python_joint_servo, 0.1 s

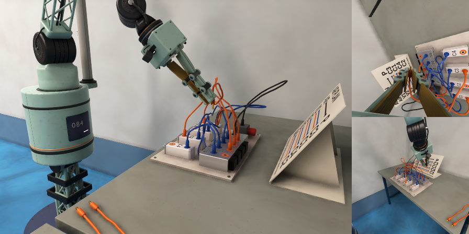R joints 12 29 132 -51 -28 -22, 781 -28 1052, 63 24 -74, -74 48 -47, 11. Torso joints 155. Base. Camera 1077 -735 1208, -48 83 -29, 87 50 0
arm.servo_j([0.202, 0.502, 2.304, -0.894, -0.487, -0.389])
arm.gripper.move(0.011)
torso.move(0.155)
base.move(0.000, 0.000, 0.000)

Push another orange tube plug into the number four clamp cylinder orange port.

arm.servo_j([0.311, 0.543, 2.378, -1.065, -0.707, -0.304])
arm.gripper.move(0.000)
